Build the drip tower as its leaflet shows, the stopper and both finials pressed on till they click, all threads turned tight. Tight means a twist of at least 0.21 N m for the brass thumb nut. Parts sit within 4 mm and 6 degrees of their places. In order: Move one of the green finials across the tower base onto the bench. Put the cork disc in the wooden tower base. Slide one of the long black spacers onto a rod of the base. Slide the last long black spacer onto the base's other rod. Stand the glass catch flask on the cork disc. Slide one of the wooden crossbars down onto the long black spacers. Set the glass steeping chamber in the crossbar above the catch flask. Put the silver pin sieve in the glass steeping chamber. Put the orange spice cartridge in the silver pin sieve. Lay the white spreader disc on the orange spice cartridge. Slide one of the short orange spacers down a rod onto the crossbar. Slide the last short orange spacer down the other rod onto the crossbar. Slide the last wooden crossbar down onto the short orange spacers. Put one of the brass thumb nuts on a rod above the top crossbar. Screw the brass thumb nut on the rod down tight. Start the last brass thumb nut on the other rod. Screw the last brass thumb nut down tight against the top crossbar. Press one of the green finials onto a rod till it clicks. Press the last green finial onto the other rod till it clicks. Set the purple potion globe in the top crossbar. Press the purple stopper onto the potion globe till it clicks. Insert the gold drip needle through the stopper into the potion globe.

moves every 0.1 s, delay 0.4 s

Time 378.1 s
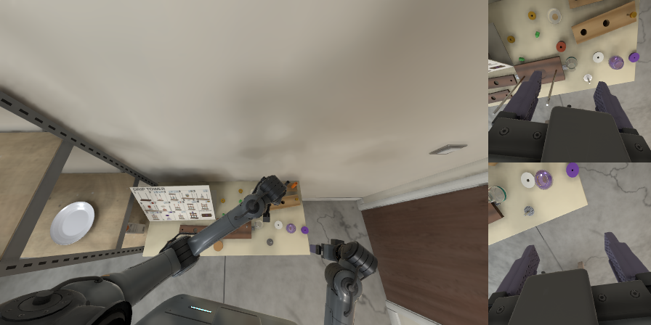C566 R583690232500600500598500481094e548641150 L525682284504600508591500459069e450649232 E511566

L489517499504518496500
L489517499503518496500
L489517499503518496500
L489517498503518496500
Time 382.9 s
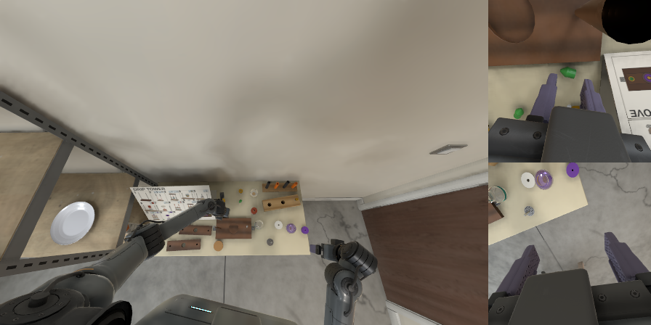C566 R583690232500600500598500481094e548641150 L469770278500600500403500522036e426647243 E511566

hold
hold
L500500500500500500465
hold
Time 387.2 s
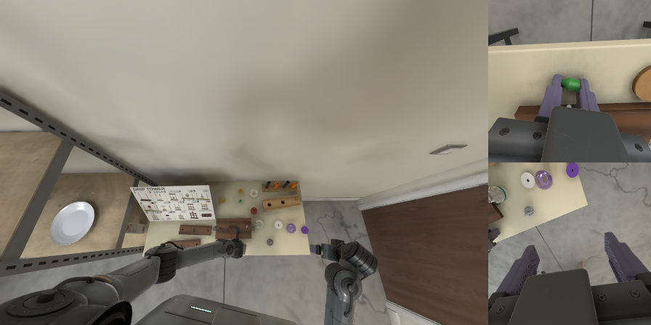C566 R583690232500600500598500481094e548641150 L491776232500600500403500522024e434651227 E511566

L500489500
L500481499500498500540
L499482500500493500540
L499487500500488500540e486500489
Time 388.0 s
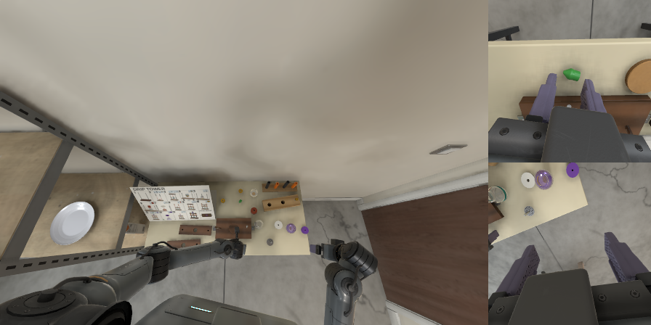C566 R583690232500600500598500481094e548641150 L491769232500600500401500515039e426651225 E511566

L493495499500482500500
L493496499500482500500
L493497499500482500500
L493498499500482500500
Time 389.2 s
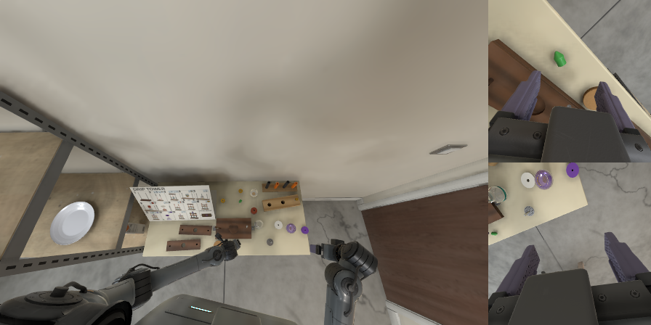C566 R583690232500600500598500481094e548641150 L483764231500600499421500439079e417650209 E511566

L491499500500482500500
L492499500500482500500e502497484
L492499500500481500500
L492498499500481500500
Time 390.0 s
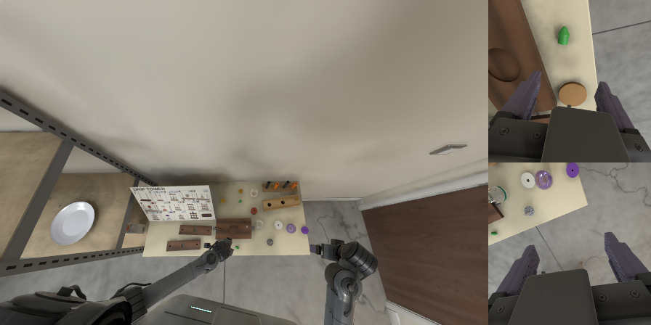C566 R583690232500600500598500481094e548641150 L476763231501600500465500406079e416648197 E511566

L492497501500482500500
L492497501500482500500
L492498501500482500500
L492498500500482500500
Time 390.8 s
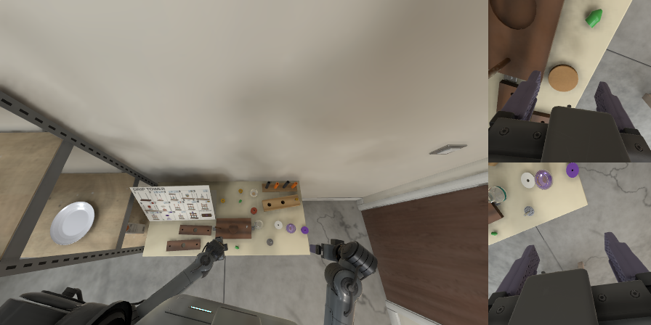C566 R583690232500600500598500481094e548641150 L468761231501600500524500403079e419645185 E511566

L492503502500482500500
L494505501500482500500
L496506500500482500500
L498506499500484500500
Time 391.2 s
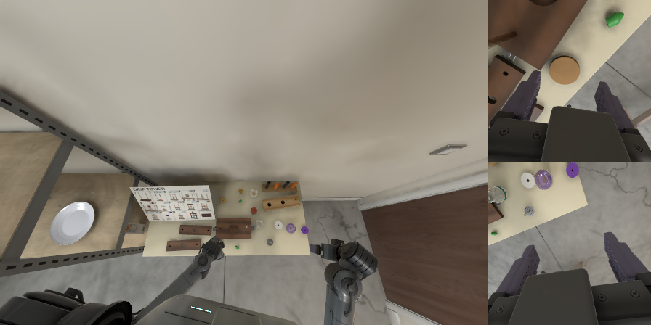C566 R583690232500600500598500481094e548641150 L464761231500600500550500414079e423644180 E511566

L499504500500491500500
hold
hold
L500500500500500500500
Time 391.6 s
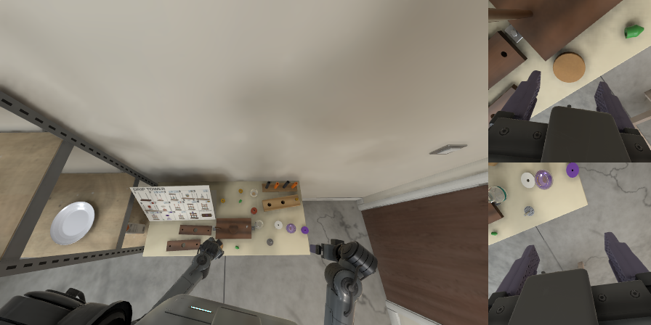C566 R583690232500600500598500481094e548641150 L462763232500600500572499430079e429644178 E511566

L500502500
L501509500
L502517501
L502521501
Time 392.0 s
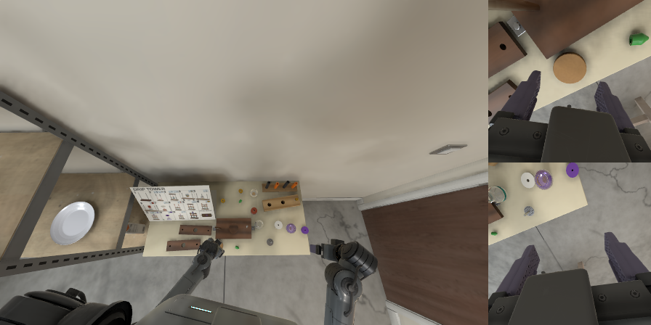C566 R583690232500600500598500481094e548641150 L462764232500600500575500434079e429644178 E511566

L500521501
L499518500
L500512500
L501505500
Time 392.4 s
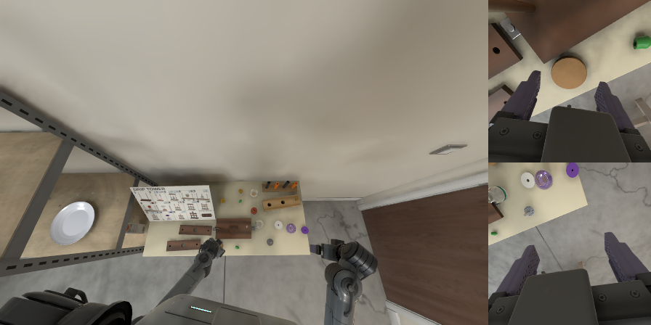C566 R583690232500600500598500481094e548641150 L462770232500600500575500434079e432646183 E511566

L500501500
hold
L500500500500500501460
L500500500500500501460
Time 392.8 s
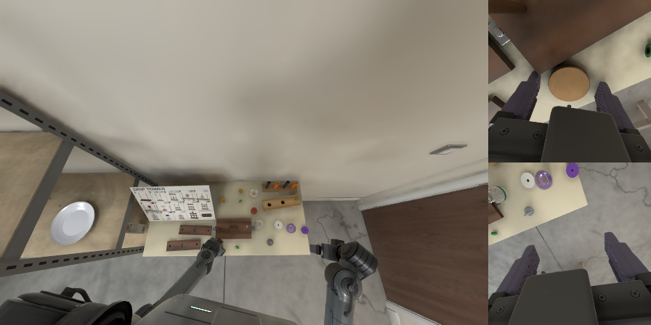C566 R583690232500600500598500481094e548641150 L462776232500600500575500434079e434648187 E511566

L500500500500500500460
hold
L500500499500500500460
L501500500500500500460
L501500500500500500490
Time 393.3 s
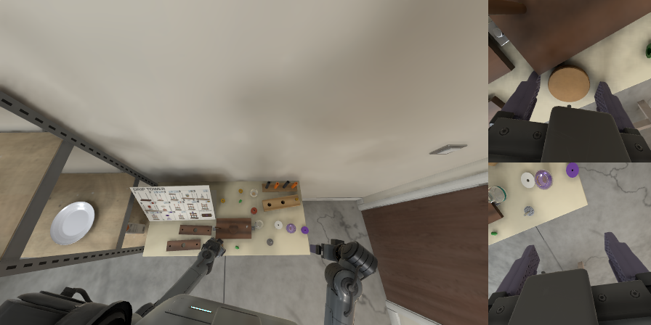C566 R583690232500600500598500481094e548641150 L462776232500600500575500434079e434648188 E511566

L500500500500500500490
L500500500500500500490
hold
L500500500
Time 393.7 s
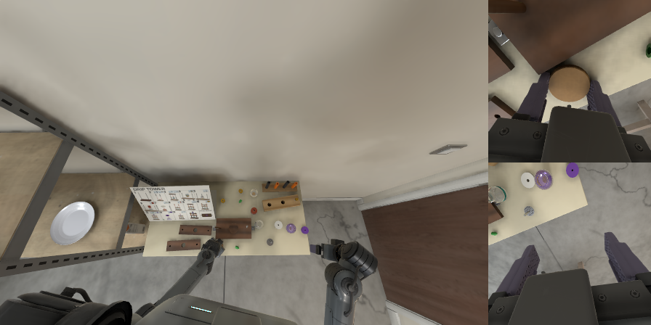C566 R583690232500600500598500481094e548641150 L462776232500600500575500434055e434648187 E511566

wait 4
L500489500
L501478500e495493480
L504473502e496492480
L510473506
L525482515
L538493522
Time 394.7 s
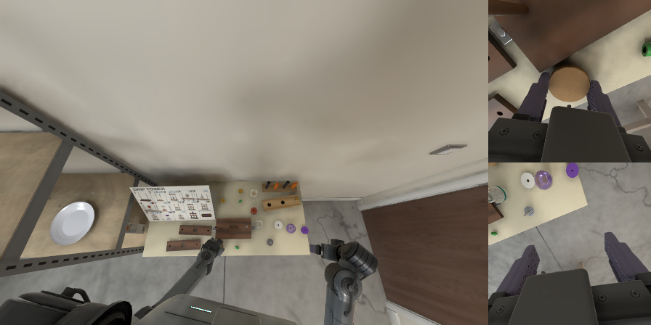C566 R583690232500600500598500481094e548641150 L462773232500600500575500434055e433647186 E511566

L544498531
L538499536
L526499539
L514501538
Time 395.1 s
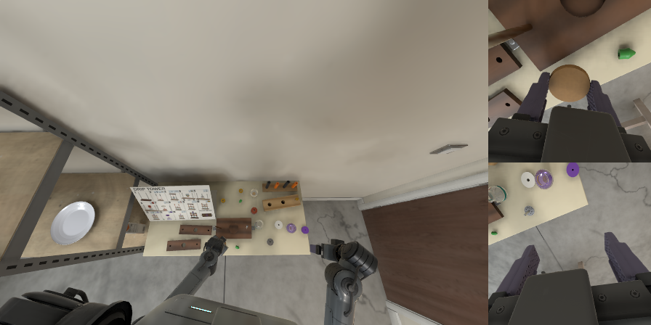C566 R583690232500600500598500481094e548641150 L470763236500600500575500434055e433645181 E511566

L505509525
L502515511
L501512502
hold
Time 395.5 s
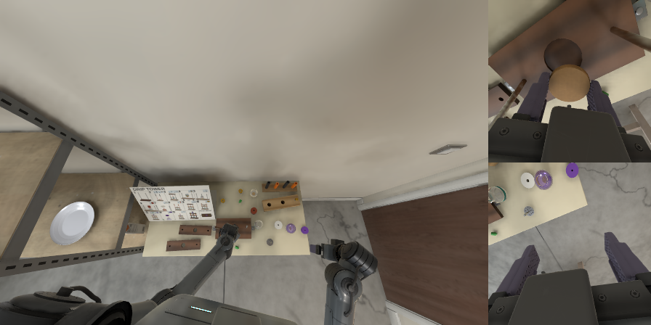C566 R583690232500600500598500481094e548641150 L485763254500600500575500434055e445650199 E511566

hold
hold
L499505499
L498510499
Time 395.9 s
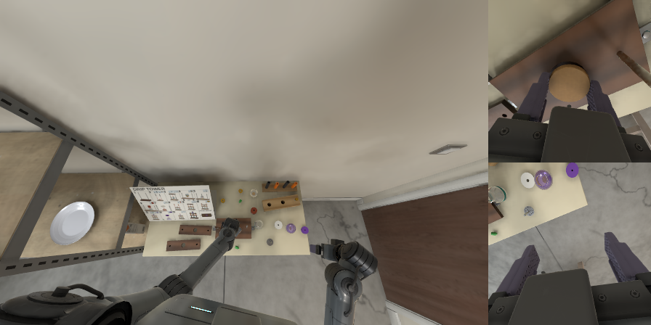C566 R583690232500600500598500481094e548641150 L485768257500600500575500434055e448651204 E511566

L499510499
L500507500
hold
L500501500
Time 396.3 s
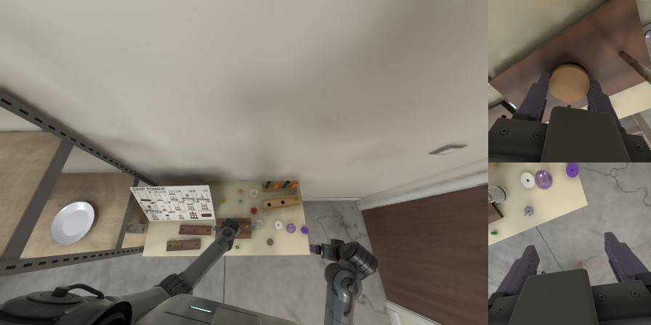C566 R583690232500600500598500481094e548641150 L485770256500600500575500434055e448651206 E511566

hold
hold
R493506512503500499460 L500500500500500500516
R486512525506500499460
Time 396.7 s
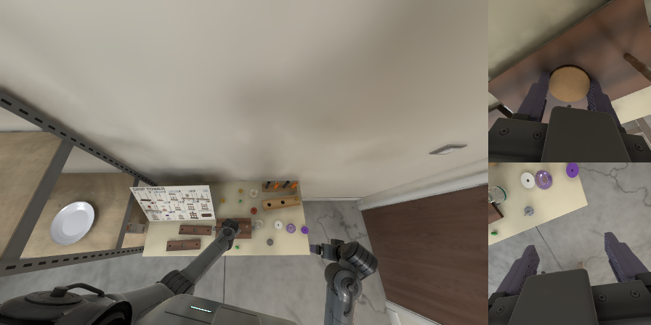C566 R583690232500600500598500481094e548641150 L485772256500600500575500434055e449651207 E511566

R479517536509500499460
R476519543511500498500
R474520545512500497460
R473521546513500497466
R473521547513500498500
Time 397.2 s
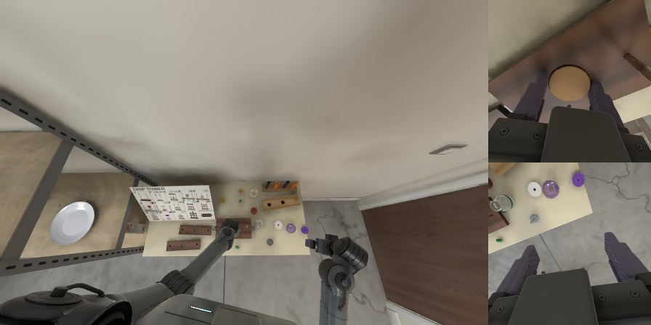C566 R579694239501600506598500481094e547642152 L485772257500600500575500434068e449651207 E511566

R473520547512500498500 L500498500
R473520547512500498500e482505524 L500487499502499498500
R473520546513500498500 L501476496504499496500
R471521545513500498500 L499472484507497494500
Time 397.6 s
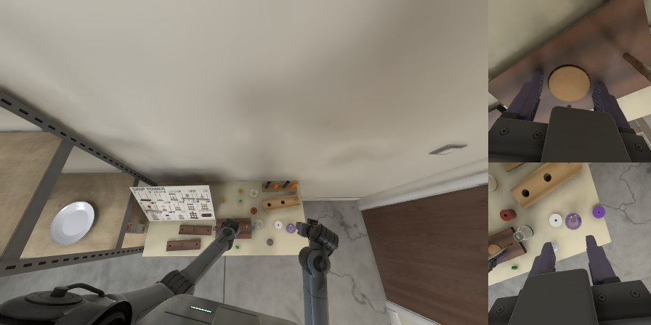C566 R566704261505597525598500480040e544646160 L485772256500600500575500434071e449651207 E511566

R473520546512500497500 L499472475511495491500
R473519546512500497500e504506528 L493472469514494489500
R472519546512500498500e506506529 L483473471515494490500
R473520545512499498500e501504532 L472473480514494490500
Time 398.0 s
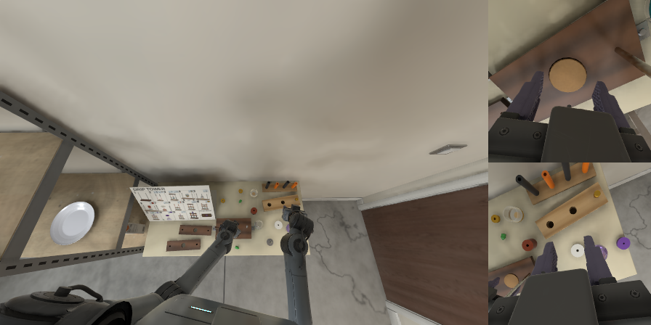C566 R556713279508591540598500480040e539648169 L485765255504600504576500435071e446650200 E511566

R474519543512499498500e504503535 L463472491514494490500
R482516535510500499500e506502531 L458472504513493492500
R492513523507500499500e503500523 L457474513512493493500
R497508512 L458476522511493494500
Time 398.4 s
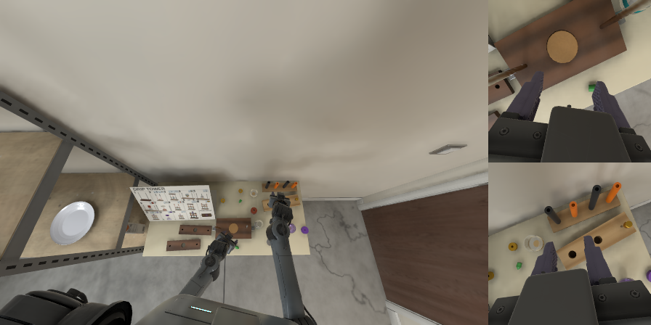C566 R543722302512581557598499481040e538650185 L478751242519595527582500443071e432639170 E511566

L457477526509494495500
L459477528507494496500
L460477529505493498500
L461477530502493499500
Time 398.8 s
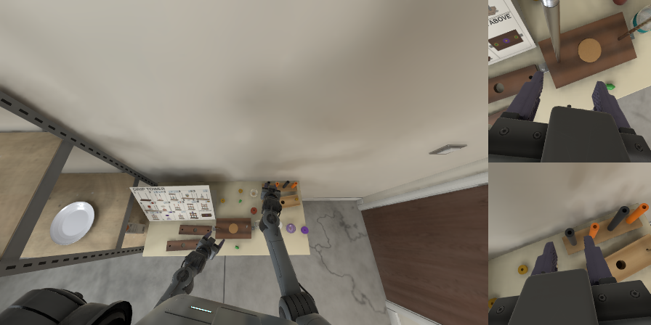C566 R538728313513574566598500481040e540650196 L460740247524586545588500452071e420631161 E511566

L462477530500493500500
L461477529499494501500
L461476528497494501500
L460475526495493501500
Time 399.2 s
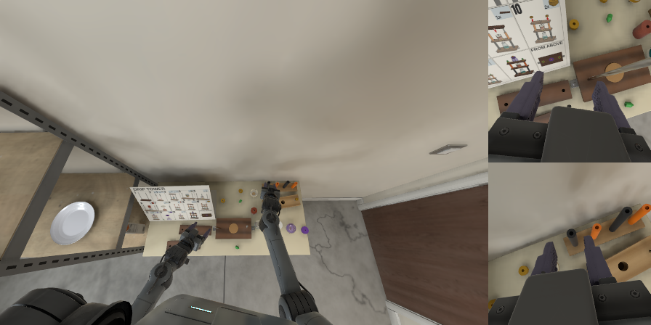C566 R538728313513574566598500481040e540650196 L444731258523581553592500460071e413629161 E511566

L460475524493493502500e482502514
L460475519492494502500
L461475516492494502500
L468479511494495502500
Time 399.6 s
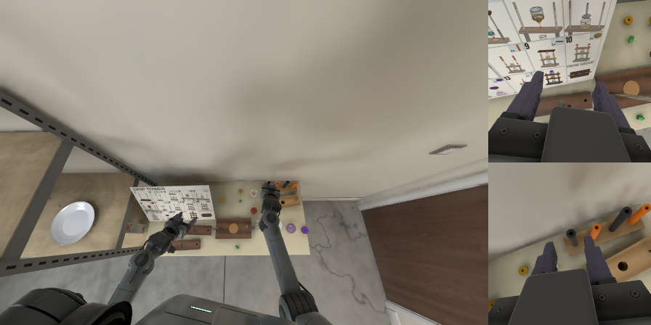C566 R538728313513574566598500481040e540651195 L427720271517583553595500469071e405629164 E511566

L478486506495497501500
L489493503497498501500
hold
hold
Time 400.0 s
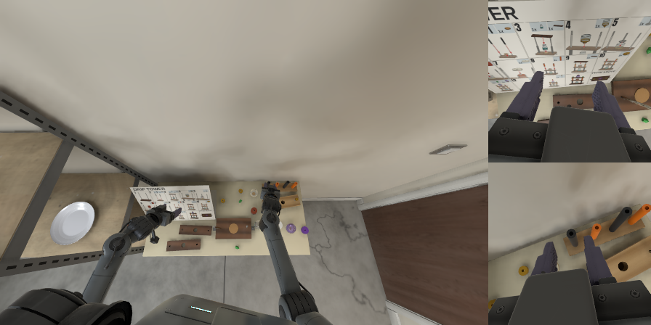C566 R538728313513574566598500481040e540651195 L410709279510589544598500479071e396629172 E511566

R500500500
L500501500
R500505500e500505500 L500505499e500505500
R500513500e500514500 L500513499e499513500
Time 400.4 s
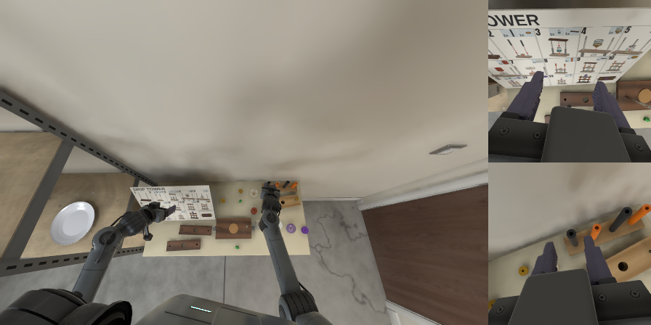C566 R538728313513574566598500481040e540651195 L406707280508591541598500481071e392629175 E511566

R500520500e500520500 L500520500e500520500
R500524500e500521502 L500524500e501522501
R500525500e500520502 L500525500e501522500
R500523500e500521501 L500523500e501521500
R500520500e500521499 L500520500e500521500
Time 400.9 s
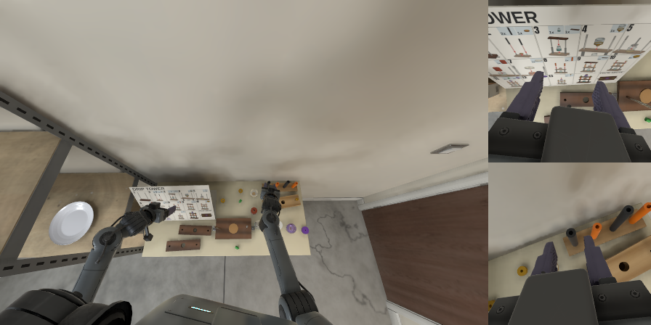C564 R533731322513574565598500480040e534654204 L401709289508591541598500480071e386632185 E511566

R500515500e500521497 L500515500e498519500
Re500513497 L500507500e498511500
Le499503500
R500500501
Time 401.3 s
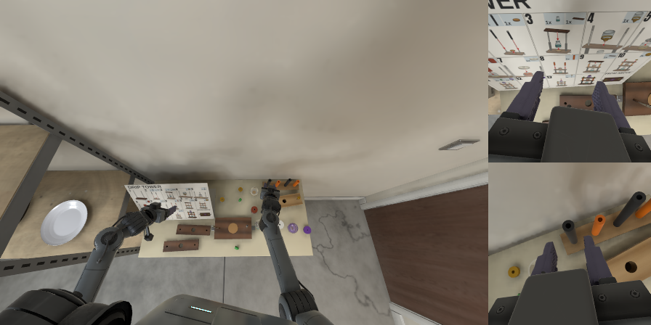C566 R535730317514574565598500479040e534651200 L402708286509591541598500479071e386630182 E511566

hold
hold
R501508507
R503517515
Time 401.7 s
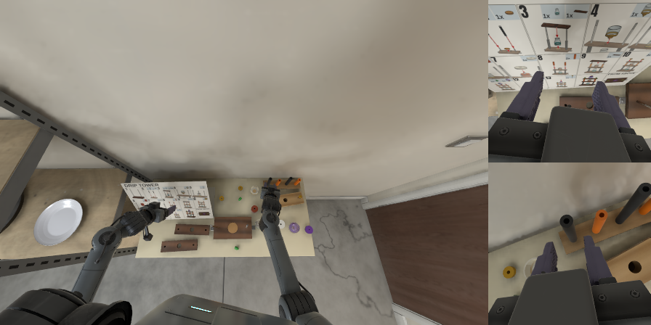C566 R538725313512574566598500482040e541648196 L406704279507591542598500482071e393626174 E511566

R504520520
R504521519e510496533
R503517514500501500500e511496528
R504512510e505496520
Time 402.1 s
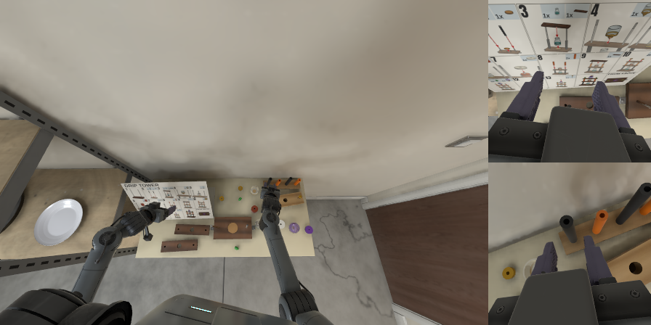C566 R538728315512574566598500482040e541648201 L406704278507591542598500482071e393626174 E511566

Re501497510
R499502501
hold
R500500500500499500460
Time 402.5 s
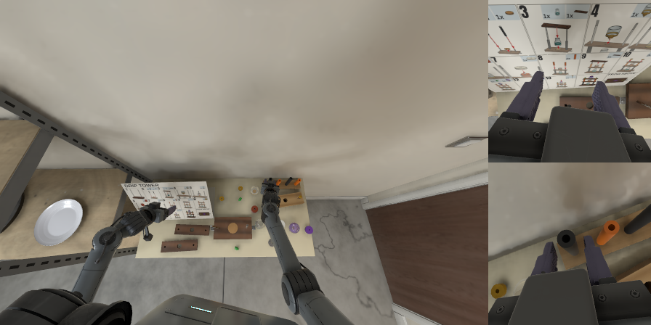C566 R540735322513574566598500481040e544646211 L406704279507591542598500482071e393626174 E511566

hold
R500500500500500500500
R500500500
R500500500
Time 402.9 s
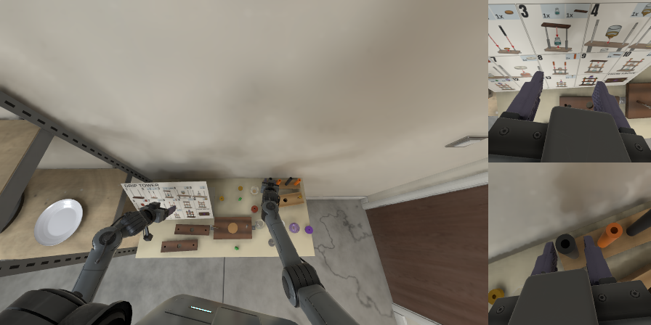C566 R540737323513574566598500481040e544646214 L406704279507591542598500482071e393626174 E511566

hold
hold
hold
R500490500
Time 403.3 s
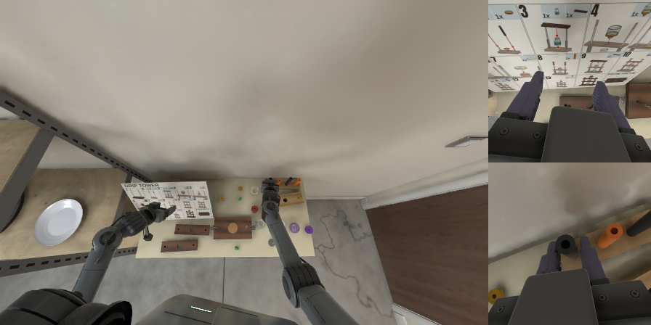C566 R540737324513574566598500481023e544646214 L406704279507591542598500482071e393626174 E511566

R500478499
R497470497500498500500
R493468494500495500500
R483466486500491500500
R473465477500488500500
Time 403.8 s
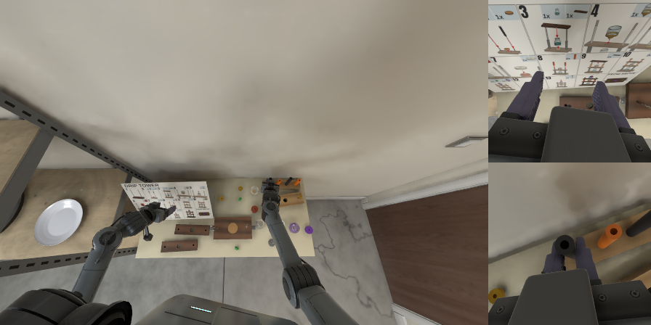C566 R540734323513574566598500481019e544647210 L406704279507591542598500482071e393626174 E511566

R467466471501486500500
R465468469501486500500
R463470469500486500500
R462471469500485500500
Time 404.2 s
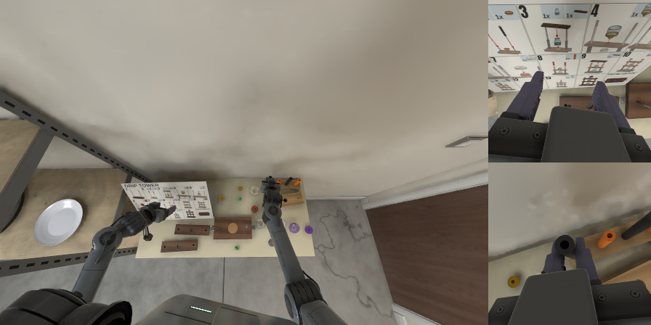C566 R536721320507574566599500489018e545648201 L406704279507591542598500482071e393626174 E511566

R462471468500485500500
R463472468500486500500
R463472468500486500500
R462472468500486500500
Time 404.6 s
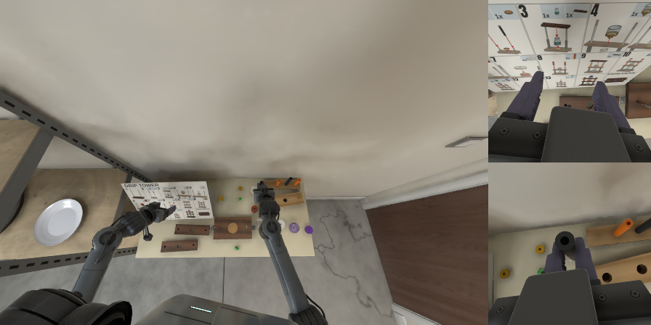C566 R521707306493574567600500510018e547649185 L406704279507591541598500482071e393626174 E511566

R462472468500486500500
R462471469500485501500
R462470469500485501500
R463471468500486500500
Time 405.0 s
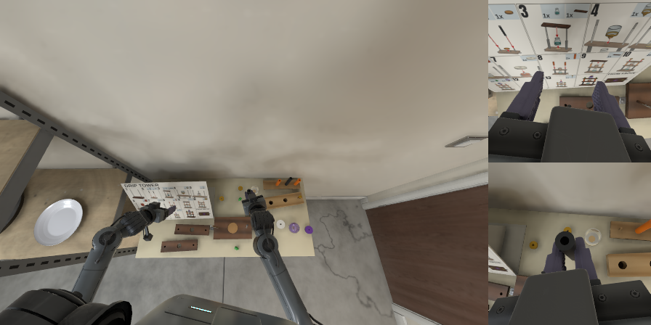C566 R505694292479574564595500531018e549648174 L406704279507591541598500482071e393626174 E511566

R463471468500486500500
R462471469500486500500
R463473470500486500500
R466477472500488500500e497503510
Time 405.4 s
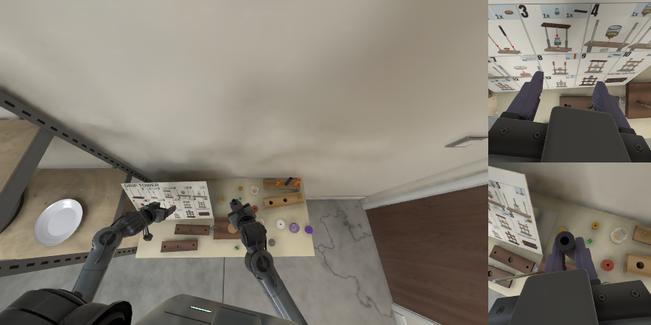C566 R486679276464574557584500554018e552646168 L406704279507591542598500482071e393626174 E511566

R475486478500491500500e496501506
R484496487500494500500e497500501
R492505494
R496509497500498500500
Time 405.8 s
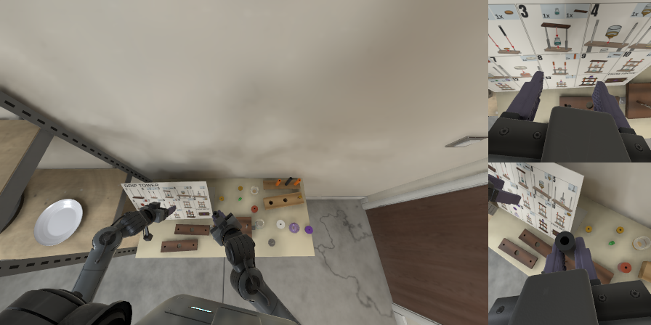C566 R472669264454574549573500568018e552647170 L406704279507591542598500482071e393626174 E511566

R499507498
hold
hold
hold
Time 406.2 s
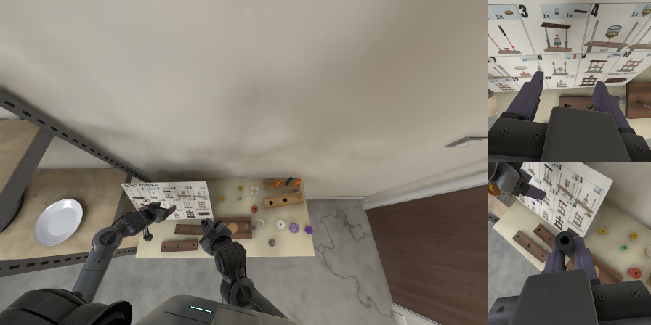C566 R464667257450574545566500575018e551647170 L406704279507591542598500482071e393626174 E511566

R500503501500500501500
R500507502
R500508501
R500506500
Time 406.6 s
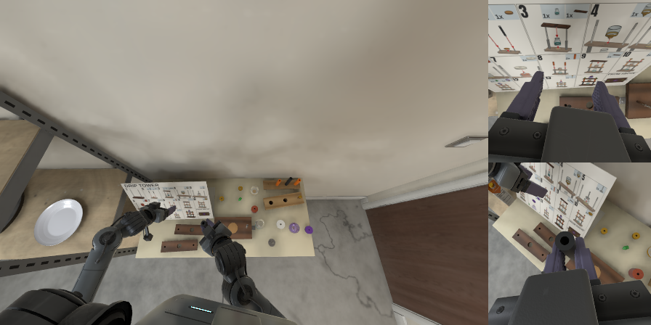C566 R464668257449574544565499576018e551647169 L406704279507591542598500482071e393626174 E511566

R500505500
R500505500
R500503500
hold
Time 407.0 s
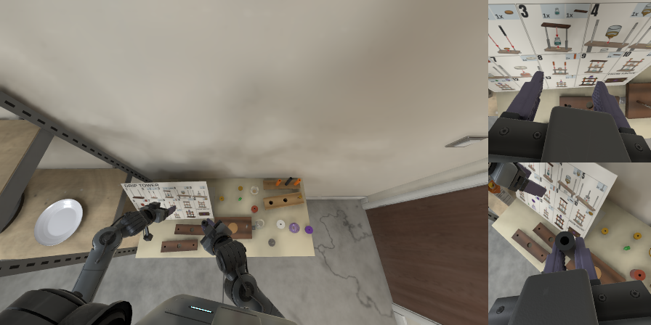C566 R464671257449574544565500576018e550646167 L406704279507591542598500482071e393626174 E511566

hold
R500510500
R500521500
R500532500
